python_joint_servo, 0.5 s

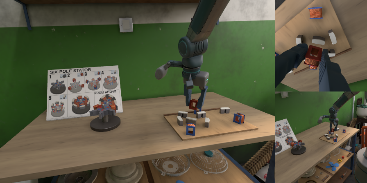R joints 3 13 120 -13 33 56, 526 -55 116, 25 -14 -96, 73 67 10, 32. Torso joints 47. Base. Camera -37 245 344, 96 -12 -27, -14 -99 -5
arm.servo_j([0.048, 0.225, 2.091, -0.233, 0.572, 0.973])
arm.gripper.move(0.032)
torso.move(0.047)
base.move(0.000, 0.000, 0.000)

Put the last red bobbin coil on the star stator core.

arm.servo_j([-0.185, 0.213, 2.073, -0.130, 0.554, 0.915])
arm.gripper.move(0.000)
